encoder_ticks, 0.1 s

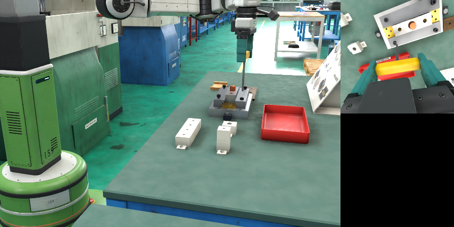R joints -46 85 76 98 -87 -104 135, 792 -22 201, 0 0 -100, 11 99 0, 83. Torso joints 388. Base. Camera 911 -1238 398, -28 91 -31, 96 29 -1
1520,3016,2916,3168,1059,865,3590,83,388,0,0,2048

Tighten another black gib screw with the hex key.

1473,2995,2877,3169,1076,823,3536,73,388,0,0,2048
